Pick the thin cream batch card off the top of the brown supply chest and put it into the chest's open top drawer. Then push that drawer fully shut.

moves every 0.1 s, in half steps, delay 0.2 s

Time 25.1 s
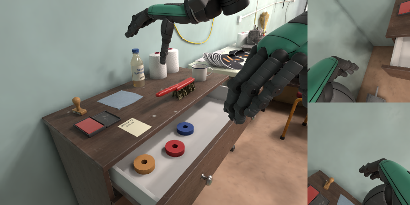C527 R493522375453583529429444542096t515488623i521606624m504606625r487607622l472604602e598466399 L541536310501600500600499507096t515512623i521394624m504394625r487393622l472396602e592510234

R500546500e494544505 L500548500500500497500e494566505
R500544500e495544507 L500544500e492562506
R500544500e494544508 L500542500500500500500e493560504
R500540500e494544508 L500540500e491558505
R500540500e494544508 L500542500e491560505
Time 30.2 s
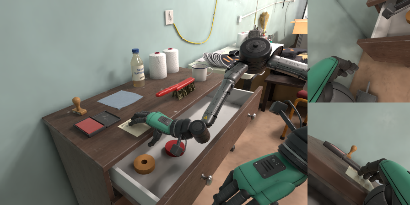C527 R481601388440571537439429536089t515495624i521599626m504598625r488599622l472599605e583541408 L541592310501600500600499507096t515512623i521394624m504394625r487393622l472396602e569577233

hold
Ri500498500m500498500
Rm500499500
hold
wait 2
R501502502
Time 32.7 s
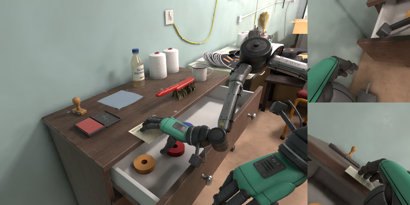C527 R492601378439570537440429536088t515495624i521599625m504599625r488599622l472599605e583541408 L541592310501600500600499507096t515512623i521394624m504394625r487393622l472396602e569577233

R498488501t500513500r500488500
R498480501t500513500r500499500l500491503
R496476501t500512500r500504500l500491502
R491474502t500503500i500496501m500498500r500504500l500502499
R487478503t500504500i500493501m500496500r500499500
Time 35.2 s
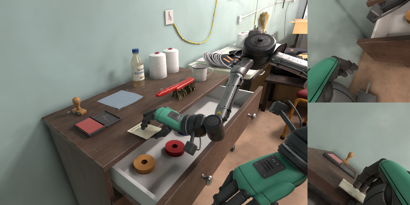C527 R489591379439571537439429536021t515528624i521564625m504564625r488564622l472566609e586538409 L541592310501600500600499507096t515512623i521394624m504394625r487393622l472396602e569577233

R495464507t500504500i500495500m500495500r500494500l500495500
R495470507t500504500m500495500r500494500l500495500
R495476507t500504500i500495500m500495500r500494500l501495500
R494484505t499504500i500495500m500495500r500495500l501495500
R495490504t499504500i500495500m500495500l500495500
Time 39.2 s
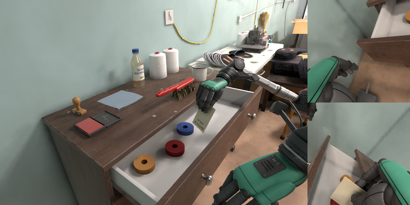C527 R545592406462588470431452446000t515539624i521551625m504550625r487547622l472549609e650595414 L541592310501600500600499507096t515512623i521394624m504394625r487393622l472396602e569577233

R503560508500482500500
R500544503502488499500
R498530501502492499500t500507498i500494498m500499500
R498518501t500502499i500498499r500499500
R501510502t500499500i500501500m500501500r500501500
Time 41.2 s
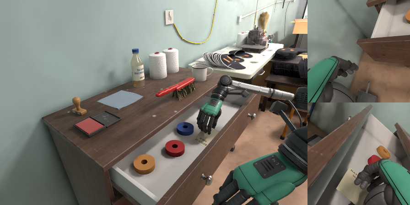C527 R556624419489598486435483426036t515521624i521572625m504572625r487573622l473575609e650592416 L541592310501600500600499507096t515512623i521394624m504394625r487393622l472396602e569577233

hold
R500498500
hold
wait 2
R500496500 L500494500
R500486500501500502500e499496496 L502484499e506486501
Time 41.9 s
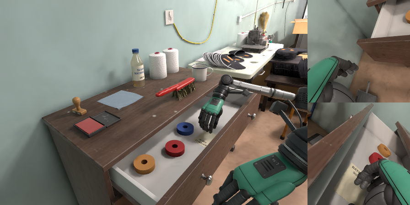C527 R558624421489598487435483426036t515521624i521572625m504572625r487573622l473575609e651592415 L541592310501600500600499507096t515512623i521394624m504394625r487393622l472396602e569577233

R500472500e497490492 L503470500500500503500e514478502
R501458502e495478491 L503458500e524468504
R503452500e497470492 L503452500e528466506
R500444500e495464494 L503444500e527460509
R500444500500500500500e496462495 L502446499e525460508
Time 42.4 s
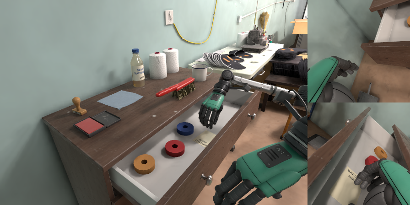C527 R557616421488598487436482426036t515521624i521572625m504572625r487573622l473575609e650588414 L541583310499600500600501507096t515512623i521394624m504394625r487393622l472396602e573571235

R500452500e500460497 L500454500e525460506
R501458502e502460496 L500458500e524460504
R501458502e500460497 L500458500e523458502
R500456500e500460497 L500458500e521460504
R500460500e502460496 L500460500e521462503
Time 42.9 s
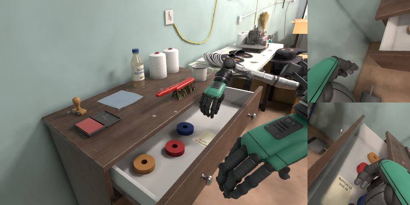C527 R558604422488598487436482426036t515521624i521572625m504572625r487573622l473575609e649579413 L541571310500600500600500507096t515512623i521394624m504394625r487393622l472396602e578562236

R500458500e502460496 L500460500e522462505
R500460500e502458496 L500462500e523462502
R500458500e500458497 L500458500e521460503
R500458500e500458497 L500458500e519460505
R500460500e502458496 L500460500e521462506
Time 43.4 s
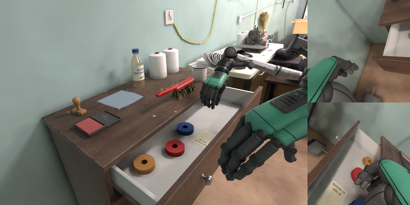C527 R558593421488598487436482426036t515521624i521572625m504572625r487573622l473575609e649568413 L541561310500600500600500507096t515512623i521394624m504394625r487393622l472396602e583551237

R500460500e502458496 L499462498e521464506
R500458500e500458497 L500460500e519464507
R502462499e500460497 L500462500e519466507
R500464500e499462496 L500464500502500499500e521468509
R500468500e499462493 L500470500e522474510
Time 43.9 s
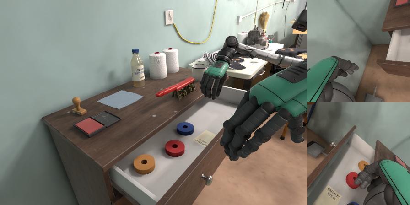C527 R557582421488598487436482425036t515521624i521572625m504572625r487573622l473575609e648557412 L541550310500600500600500507096t515512623i521394624m504394625r487393622l472396602e589541239

R500478500e499468493 L499480498e522482510
R500490500500502497500e499484496 Le515498511
R500498500e497498497
R500500500500500500500 L500500500499500498500
hold
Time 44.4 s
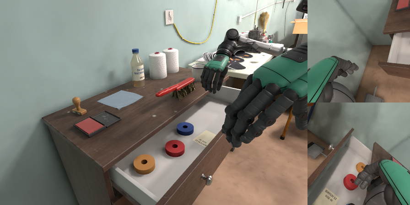C527 R558577421489599487435483426036t515521624i521572625m504572625r487573622l473575609e648549411 L541545310501600500600499507096t515512623i521394624m504394625r487393622l472396602e594536241

L500496500
hold
R505500490503500503500
R510504478506498508500
R517510462512498511500
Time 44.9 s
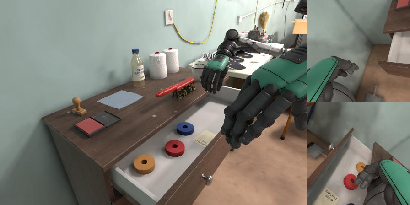C527 R558577421488598487435483426036t515521624i521572625m504572625r487573622l473575609e648549411 L541545310501600500600499507096t515512623i521394624m504394625r487393622l472396602e594536242

R526514447516496516500
R534520432518494521500
R538524421522494526500
R540526417525494526500
R540526417525494526500
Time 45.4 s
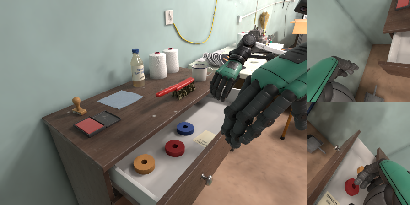C527 R563581409475597500440484421036t515521624i521572625m504572625r487573622l473575609e660556403 L541545310501600500600499507096t515512623i521394624m504394625r487393622l472396602e594536242

R537528419523494527500
R532530420523494527500
R519540424525494526500e568494432
R503554429523492525500e557480468
R484570438522492526500e534478497
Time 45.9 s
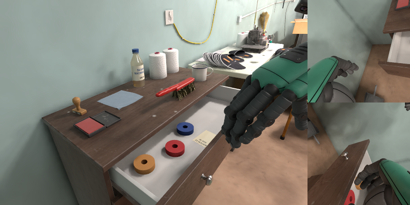C527 R572589388452585519447489416036t515521624i521572625m504572625r487573622l473575609e683561382 L541545310501600500600499507096t515512623i521394624m504394625r487393622l472396602e594536242

R470580446522494526500e510496494
R463586450522494526500e491510492
R461586451522494526500
R462576467518494521500
R461560488512496514500
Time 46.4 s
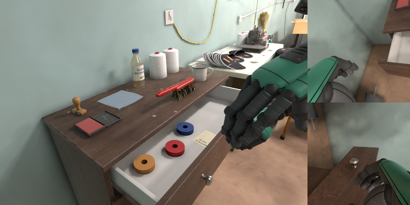C527 R565608373432566533454497411036t515521624i521572625m504572625r487573622l473575609e689559376 L541545310501600500600499507096t515512623i521394624m504394625r487393622l472396602e594536242

R464538507505498506500
R470520517
R477508519
R480502520500500500500
R481500518
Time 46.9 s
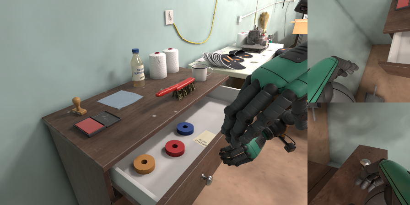C527 R556619372426557536456500410036t515521624i521572625m504572625r487573622l473575609e681563380 L541545310501600500600499507096t515512623i521394624m504394625r487393622l472396602e594536242

R476498521t498498501
R468498527
R462500532t495496501
R456500537t494495501e463506518 L495502504500500500500
R448500544t494494501e456506522 L495502504
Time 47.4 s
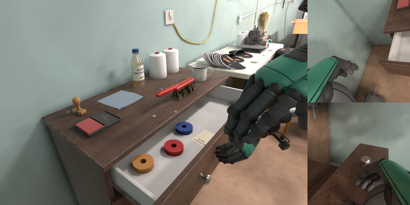C527 R553619375426558536457500410033t519525624i521572625m504572625r488574621l473575609e677563384 L542544309501600500600499507096t515512623i521394624m504394625r487393622l472396602e594536242

R440500550t493494501r499499501
R436500554t492493501
R436498557
R434498558t491493501r499500501
R434498558
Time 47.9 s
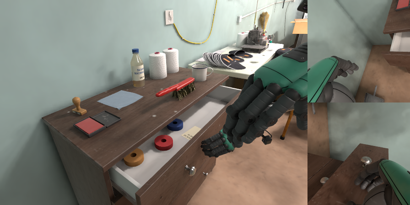C527 R542619384426557536456500410034t518524624i521572625m504572625r488572621l473575609e667564389 L542544309501600500600499507096t515512623i521394624m504394625r487393622l472396602e594536242

R434498558t490492501r499500501
R434498558
R434498558t489491500
R437498556r499501500
R443496551t489490500
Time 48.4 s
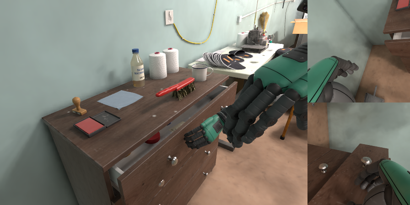C527 R529619396426558536456500410034t517524625i521572625m504572625r487572622l473575609e653563394 L542544309501600500600499507096t515512623i521394624m504394625r487393622l472396602e594536242

R452496543t489490500
R463496534r500501500
R475496523t489489500
hold
R488496513t488488500r501500500 L498500501
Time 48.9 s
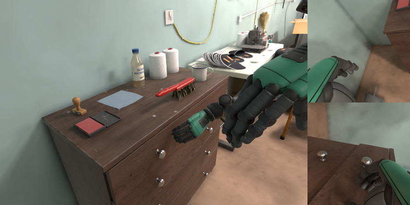C527 R519619404427558536456500410034t516523624i521572625m504572625r487573622l473575609e641563394 L541544310501600500600499507096t515512623i521394624m504394625r487393622l472396602e594536242

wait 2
R486496514t488487499
R483496517
R480496520t487487499
R478496521
R478494521t494493501i500499500
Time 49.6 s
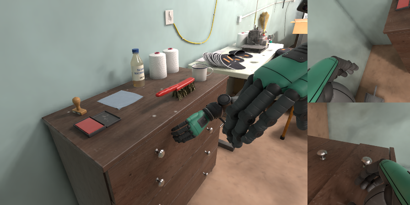C527 R519620405427558536456500410034t516523624i521572625m504572625r488573622l473575609e640563394 L541544309501600500600499507096t515512623i521394624m504394625r487393622l472396602e594536242

R480494522t498502500i500497499m500499500
R478494521t499507499i500494499m500498500
R477496522t499507499
R474498522t497504500i500498500
R473498523t497499501i500501500
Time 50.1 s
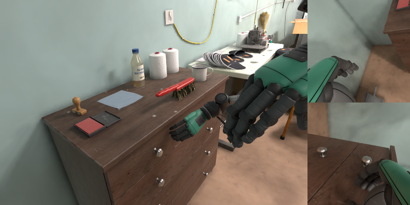C527 R517619407427558536456500410029t518526623i521569625m504571625r489575621l473575609e637562393 L542544309501600500600499507096t515512623i521394624m504394625r487393622l472396602e594536242

R498504501500500500500t497496501i500503500m500501500
R498504501499502498500t496494501
hold
hold
hold
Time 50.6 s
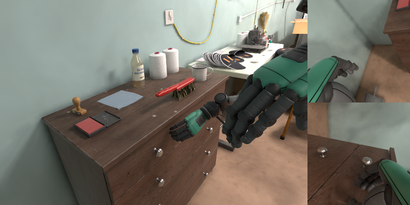C527 R517620406425557534459500409026t517529623i521569624m504571625r488573621l473575609e637563393 L541545310501600500600499507096t515512623i521394624m504394625r487393622l472396602e594536242

R494498505
R497498503i500501501l500501500
R509494495t498491502i500506501m500505501r499505501l500505501
R521490482t498482502i500514501m500513501r499510501l500512501
R543488464t499479501i500517500m500517500r500515500l500512500
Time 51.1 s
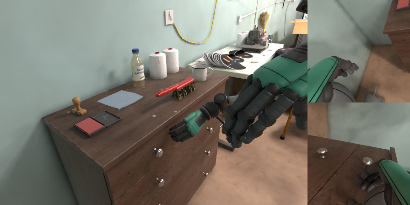C527 R517620406426558534458500409027t517528623i521570625m504571625r488573621l473575609e637563393 L541544310501600500600499507096t515512623i521394624m504394625r487393622l472396602e594536242

R555484451i500513500r500512499l501508499
R558482448l500505498
R551484455
R537488469r500501500
R523492481t500499500
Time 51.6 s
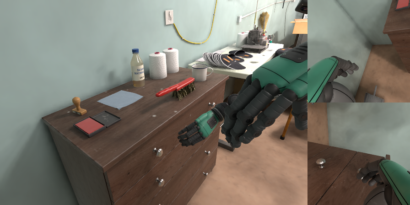C527 R528617397426558535457500410068t515506625i521589626m504589625r488589621l473589609e651562396 L541545310501600500600499507096t515512623i521394624m504394625r487393622l472396602e594536242

R509496489
hold
hold
hold
hold
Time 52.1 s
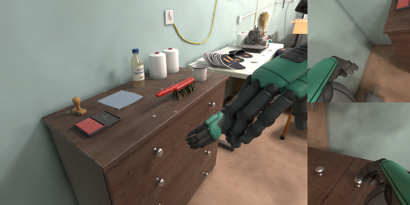C527 R533615392426558535457500410070t515504625i521589626m504589625r487590621l473588610e658562396 L541545310501600500600499507096t515512623i521394624m504394625r487393622l472396602e594536242

hold
hold
hold
hold
hold
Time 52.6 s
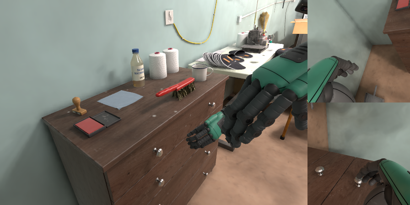C527 R533615392426558535457500409070t515504625i521589626m504589625r487590621l473588610e657562396 L541545310501600500600499507096t515512623i521394624m504394625r487393622l472396602e594536242

hold
hold
hold
hold
hold
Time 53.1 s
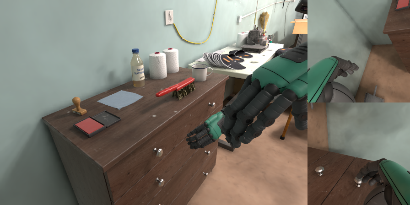C527 R533615392426558535457500409070t515504625i521589626m504589625r487590621l473588610e657562396 L541545310501600500600499507096t515512623i521394624m504394625r487393622l472396602e594536242

done
